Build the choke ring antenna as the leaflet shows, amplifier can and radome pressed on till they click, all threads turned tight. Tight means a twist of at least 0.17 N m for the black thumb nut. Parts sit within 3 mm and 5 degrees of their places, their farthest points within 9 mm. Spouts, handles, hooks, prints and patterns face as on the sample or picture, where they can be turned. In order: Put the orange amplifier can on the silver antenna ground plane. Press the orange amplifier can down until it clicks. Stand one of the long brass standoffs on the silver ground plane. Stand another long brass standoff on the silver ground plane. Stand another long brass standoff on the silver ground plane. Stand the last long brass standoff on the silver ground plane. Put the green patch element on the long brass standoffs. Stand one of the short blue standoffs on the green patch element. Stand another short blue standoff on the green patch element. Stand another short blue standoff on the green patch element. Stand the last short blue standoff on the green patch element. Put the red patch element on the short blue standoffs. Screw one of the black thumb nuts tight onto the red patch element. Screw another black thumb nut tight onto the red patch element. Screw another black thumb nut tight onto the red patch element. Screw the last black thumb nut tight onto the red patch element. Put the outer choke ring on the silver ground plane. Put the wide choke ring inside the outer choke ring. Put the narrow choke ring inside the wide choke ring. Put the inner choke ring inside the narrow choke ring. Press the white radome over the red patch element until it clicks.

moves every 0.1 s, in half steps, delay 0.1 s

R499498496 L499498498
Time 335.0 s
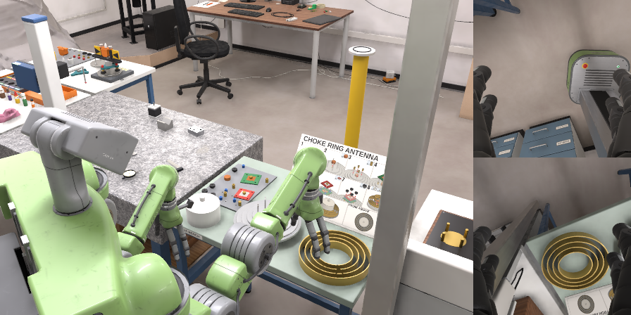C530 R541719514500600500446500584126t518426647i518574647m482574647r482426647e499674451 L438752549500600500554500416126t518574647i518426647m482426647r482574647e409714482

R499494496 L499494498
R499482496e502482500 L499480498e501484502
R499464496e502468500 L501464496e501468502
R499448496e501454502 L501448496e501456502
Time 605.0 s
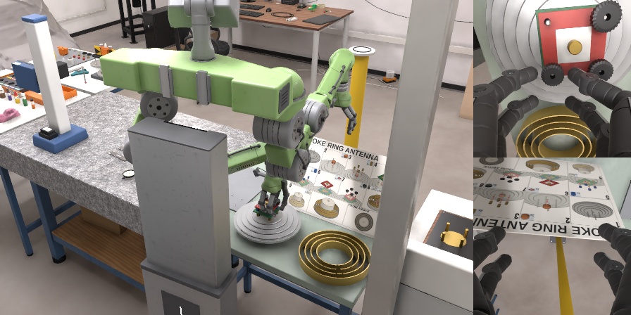C530 R586697646500600500412500547100t518442646i518558647m482558647r482442647e548655582 L525752593500600499566501575031t519524646i518477647m482477647r482524647e450703584

hold
Lt500498500i500503500m500503500r500497500
Lt500496500i500506500m500505500r500495500
Lt500496500m500505500r500495500
Lt500496500i500506500m500505500r500495500
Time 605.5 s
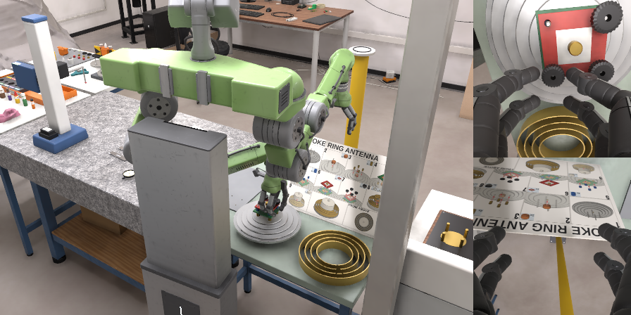C530 R586697646500600500412500547100t518442646i518558647m482558647r482442647e548655582 L525752593500600499566501575027t519522646i518479647m482479647r482522647e450703584

Lt500496500i500506500m500505500r500495500
Lt499500500i500501499m500505500r500495500
Lm500505500r500494500
Lt500501500m500505500r500494500
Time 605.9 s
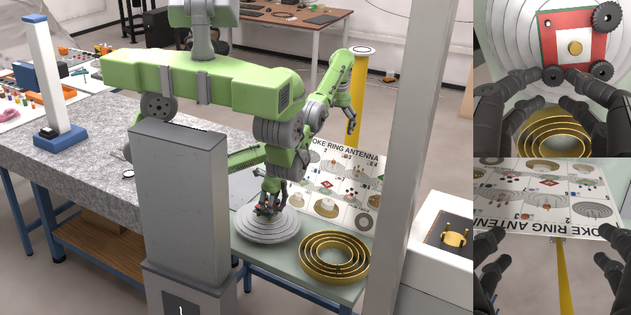C530 R586697646500600500412500547100t518442646i518558647m482558647r482442647e548655582 L525752593500600499566501575022t519520647i518482648m482484647r482516647e450703584

Lm500505500r500494500
Lm500505500r500494500
Lm500505500r500494500
Lm500505500r500495500
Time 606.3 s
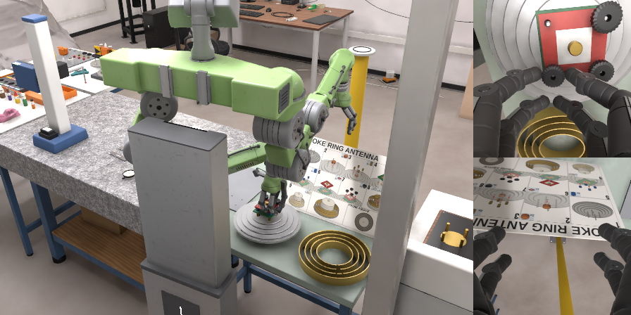C530 R586697646500600500412500547100t518442646i518558647m482558647r482442647e548655582 L525752593500600499566501575023t519521647i518481647m482491647r482508647e450703584

Lt500493498i500510497m500509496r500491496
Lt500479491i500529487m500527484r500473483
L499500498500504498500t500477489i500532483m500530480r500470479
L497500495500528498500t500479490i500530484m500528482r500472481
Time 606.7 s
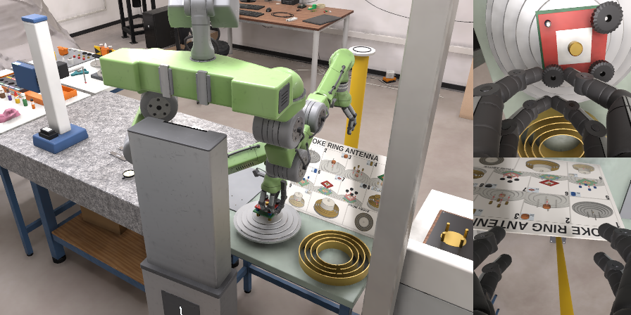C530 R586697646500600500412500547100t518442646i518558647m482558647r482442647e548655582 L525752593500600499566501575019t519518646i518483646m482494646r482505646e450703584

L494498492500556500500t500476488i500534480m500532478r500468477
L492498490500572500500t499473486i500538477m500536474r500464473
L490498491500574500500t499470483i500542472m500539469r500461468
L489498493500574500500t499468482i500544470m500541466r500459465
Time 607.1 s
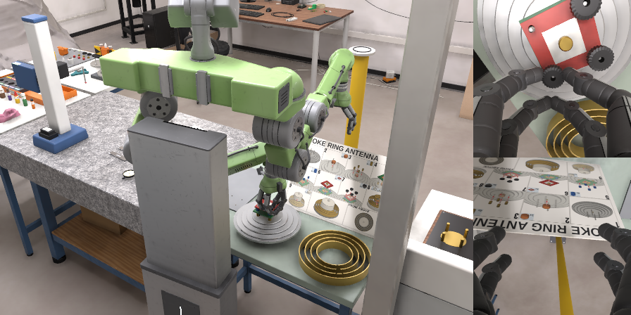C530 R586697646500600500412500547100t518442646i518558647m482558647r482442647e548655582 L524752593500600500589500545017t519517646i518484646m482495645r482504645e449705584

L489498493500576500500t499466479i500547466m500543462r500457461
L487498493500576500500
L487498495500576500500
L486498497500576500500
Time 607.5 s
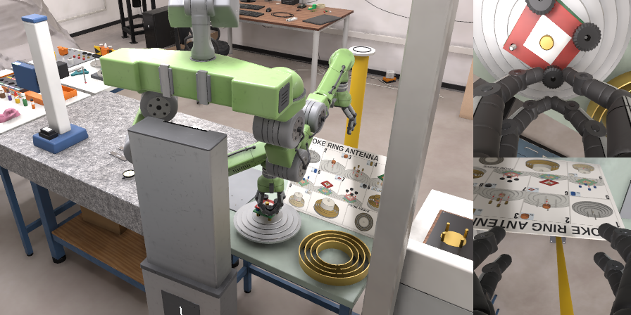C530 R586697646500600500412500547100t518442646i518558647m482558647r482442647e548655581 L521752592500600500600500494016t519517645i518484645m482495645r482504645e447707584

L486498497500576500500e496518501
L486498499500576500500
L487498501500572500500
L490498500500546500500
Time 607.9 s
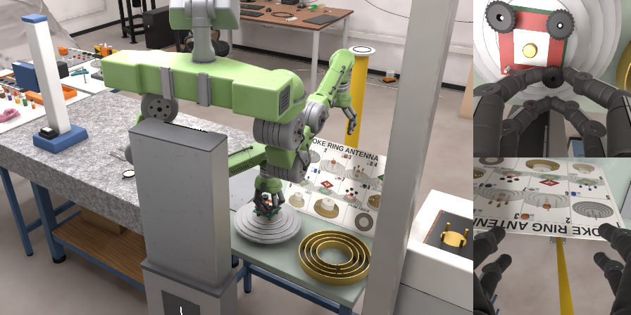C530 R586697646500600500412500547100t518442646i518558647m482558647r482442647e548656581 L520752593500600500584500445016t520517645i518484645m482495645r482504645e446710583

L493498496500520500500
hold
hold
L497498497500500500500
Li501546466
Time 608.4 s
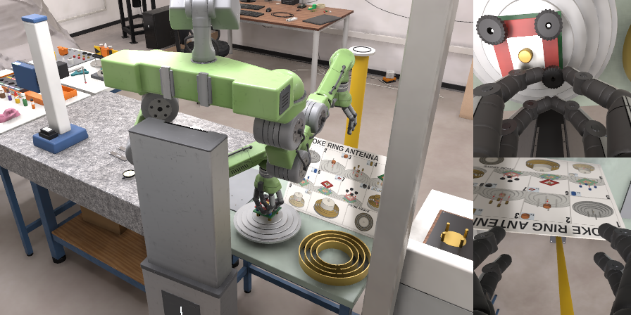C530 R586697646500600500412500547100t518442646i518558647m482558647r482442647e548655581 L519752593500600500576500434016t520517645i518484645m482495645r482504645e446711584

Lt498467480i501546465
Li501546465
Lt498471484i501542473m500539470r500461469
Lt499487495i501520492m500519490r500481490
L493498494t500501500i500500501m500499500r500501500
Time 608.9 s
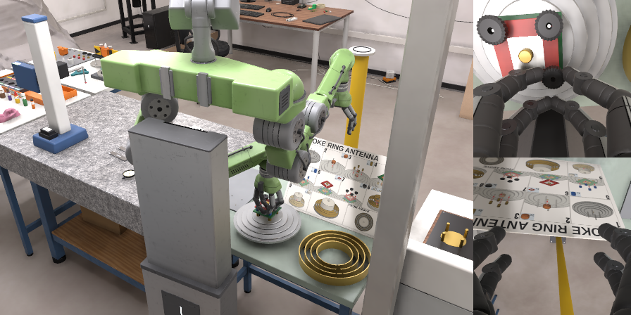C530 R586697646500600500412500547100t518442646i518558647m482558647r482442647e548655582 L519752593499600500576500435016t520517645i518484645m482495645r482504645e446711584

Lt500501500i500499500m500498500r500502500
L495498495500502500500t500501499i500499499m500497499r500503499
L497488497t500501499i500499499m500497499r500503499
L496472501t500503500i500497500m500495500r500505500
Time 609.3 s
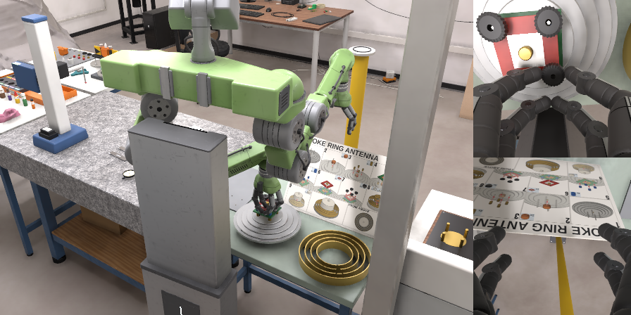C530 R586697646500600500412500547100t518442646i518558647m482558647r482442647e548655582 L519752593499600500575500434022t521520645i518481646m482492645r482507645e446711583

L484470517500484498500t499508501i500493500m500487501r500513501
L467480535500462500500t498506501i500494500m500486501r500515501
L453488551500438500500t498503501i500498500m500489501r500512501
L447492560500424500500t499498501
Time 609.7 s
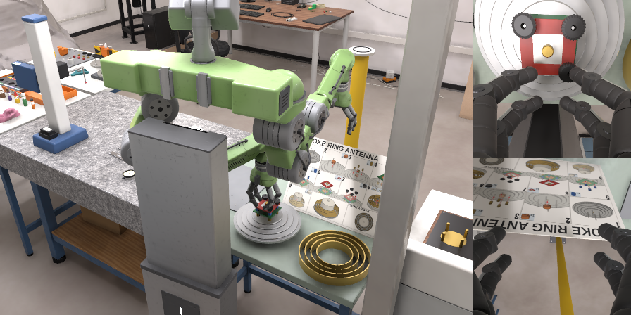C530 R586697646500600500412500547100t518442646i518558647m482558647r482442647e548655582 L515747598500600500585500448034t519526646i518476646m482480646r482519646e443708584

L444496563500418500500t500497500
L444500563502416500500
L444504563501416502500t500499500
L444506563501416502500
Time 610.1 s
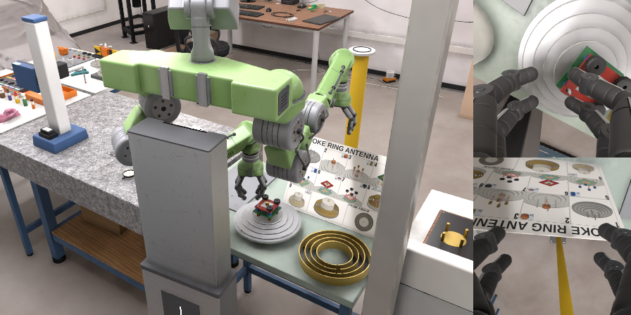C530 R586697646500600500412500547100t518442646i518558647m482558647r482442647e548655582 L504747611500600500600500504031t519524646i518477646m482476646r482523646e436706583

L444506563502416500500
L445508561502416500500
L445510561500418500500
L445512561500418500500
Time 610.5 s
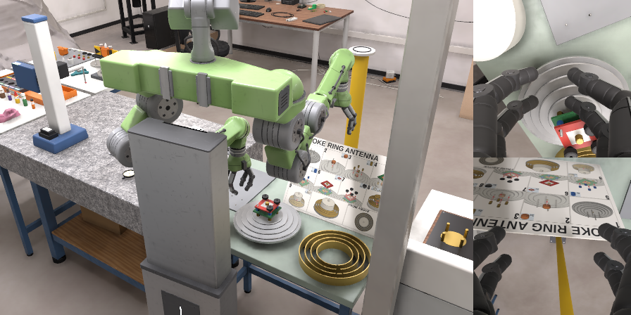C530 R586697646500600500412500547100t518442646i518558647m482558647r482442647e548655582 L493748624500600499580500560030t519524647i518477646m482476646r482523646e432704580

L445516561501416502500
L447518561501416502500
L447520561502416500500
L447524560502418500500e510510509
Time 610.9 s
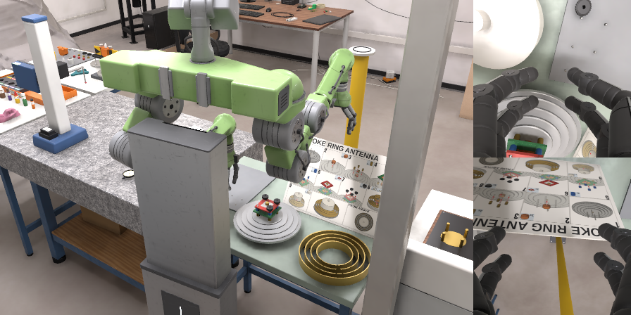C530 R586697646500600500412500547100t518442646i518558647m482558647r482442647e548655582 L483751635500600499539501592030t519524647i518477646m482476646r482523646e432703579

L450530556501418502500e511512513
L450534556501416502500e512510517
Re501498502 L455540551502418500500e510510517
L458548546502420500500
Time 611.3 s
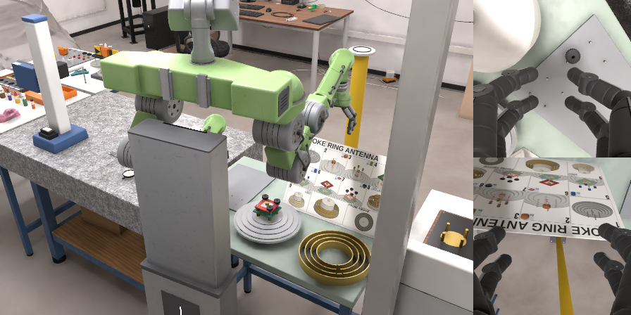C530 R586697646500600500412500547100t518442646i518558647m482558647r482442647e548656582 L471758649500600499474501596030t519524647i518477646m482476646r482523646e435705582

L472548531502434500500
L484540515502452500500
L495524503502474500500
hold
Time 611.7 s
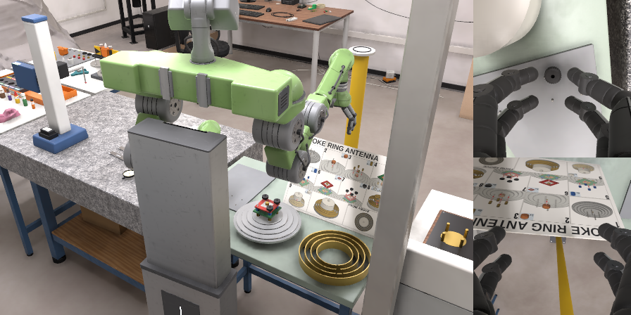C530 R586697646500600500412500547100t518442646i518558647m482558647r482442647e548656582 L466767655500600499438501579030t519524647i518477646m482476646r482523646e436707584

hold
hold
hold
hold
Re503514505 L498510500t500495500i500503500m500504500r500496500e501516502
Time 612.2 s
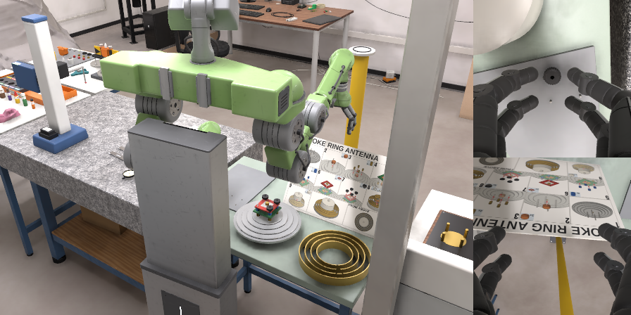C530 R586697646500600500412500547100t518442646i518558647m482558647r482442647e548656582 L466768655500600500435500576030t519524647i518477646m482476646r482523646e436707584

L498522500i500504500r500495500
L500532500t500495500m500504500
L500530500t500496500i500504500m500504500r500495500
L499532498i500504500m500504500
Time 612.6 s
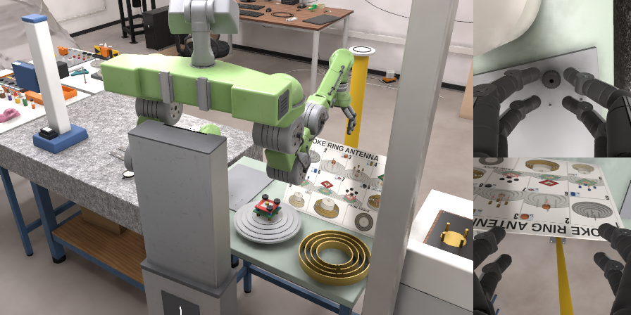C530 R585697646500600500412500547100t518442646i518558647m482558647r482442647e549657582 L466771655500600500435500576023t519519647i518480646m482479646r482520646e436710584

L499524498t500491497i500511496m500512496r500488496
L500514498t500499500i500501500m500501500r500499500
Li500499501m500500501
hold
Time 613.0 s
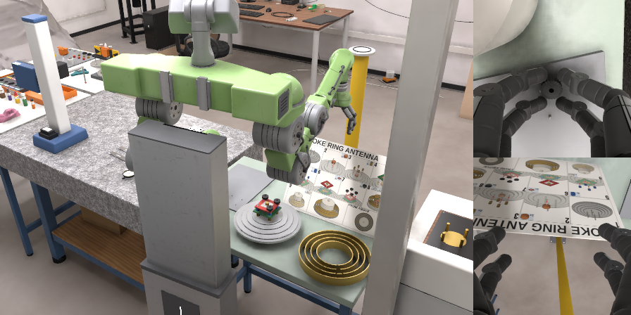C530 R586697646500600500412500547100t518442646i518558647m482558647r482442647e549657582 L466777655500600500435500576008t519512645i518488644m482488644r482512645e436712584

hold
Lt500495500i500504500m500504500r500496500
Li500504500m500505500
Lt500495500i500504500m500505500
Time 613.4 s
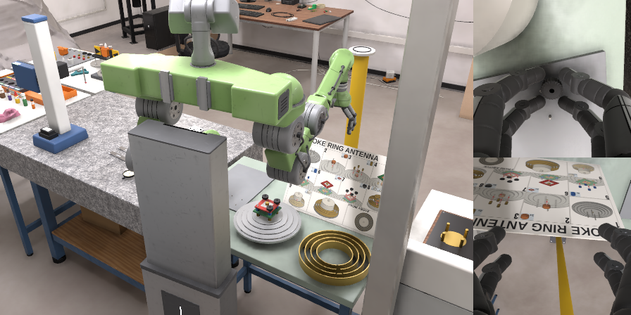C530 R586697646500600500412500547100t518442646i518558647m482558647r482442647e549657582 L467777655500600500435500576011t519513647i518485646m482486647r482514646e436712584

Lt500495500i500504500m500505500r500496500
Lt500495500i500504500m500505500r500496500
Lt500495500i500504500m500505500r500496500
Li500504500m500505500r500496500
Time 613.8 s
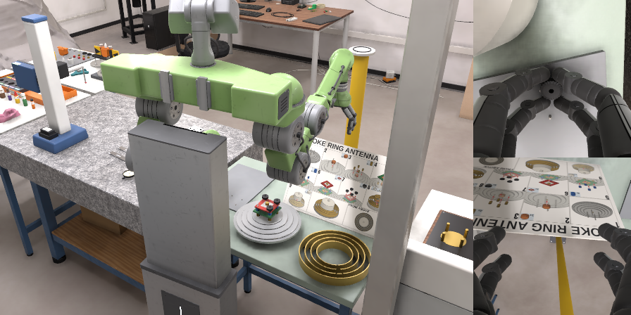C530 R586697646500600500412500547100t518442646i518558647m482558647r482442647e549657582 L467777655500600500435500576002t519507647i518489646m482491647r482510646e436712584

Li500505500r500496500
Li500501500m500502500r500499500
Lt500494498i500506497m500507497r500494497
Lt500491496i500511495m500512494r500489495
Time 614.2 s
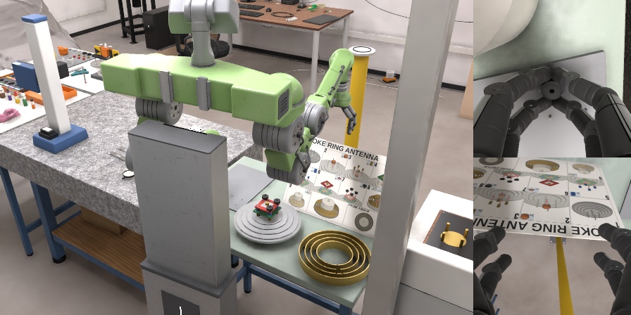C530 R586697646500600500412500547100t518442646i518558647m482558647r482442647e549657582 L467777655500600500435500576000t519506647i518492647m482494647r482508647e436712584

hold
L499490498
L499474498
L505456497500484500500
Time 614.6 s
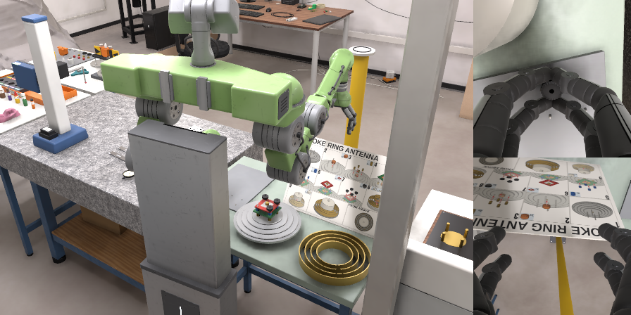C530 R586697646500600500412500547100t518442646i518558647m482558647r482442647e549657582 L466776655500600500435500576000t519504647i518492647m482495647r482506646e436712584

L514440493500454500500
L526434487500430500500
L536436480500420500500
L545444476500418500500
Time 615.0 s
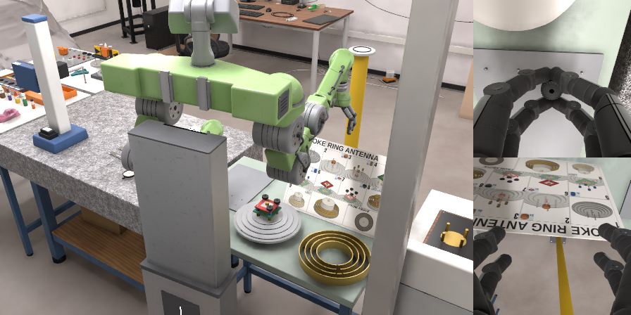C530 R585697646500600500412500547100t518442646i518558647m482558647r482442647e549657582 L470764654500600501413500550000t519504647i518492647m482495647r482506646e436707584

L551450473498418500500
L556456470498416500500e510474511
L558460464498416500500e510488511
L558466462500416500500e510494509
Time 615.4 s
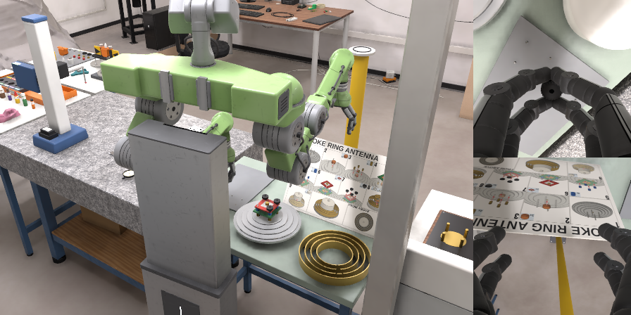C530 R586697646500600500412500547100t518442646i518558647m482558647r482442647e549657582 L481754648500600500400500494000t519504647i518492647m482495647r482506646e437700585

L557470458500416498500e511496507
L556474454500418498500e511496507
L553476449499418498500e511498505
L550480444498416500500e512498503
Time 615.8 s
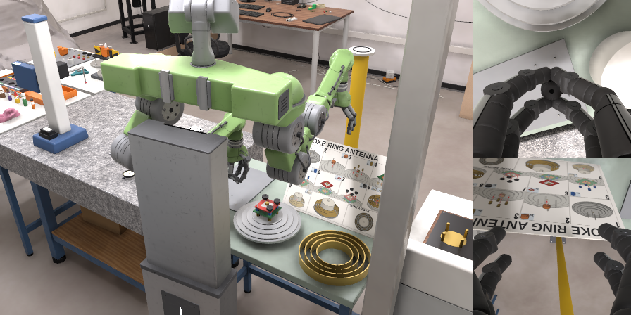C530 R586697646500600500412500547100t518442646i518558647m482558647r482442647e549657582 L493748639500600501420500440000t519504647i518492647m482495647r482506646e438699586

L547482439498416500500e508500500
L544486436499416498500e505498497
L538490433500416498500e501498494
L533492430500416500500e499500494
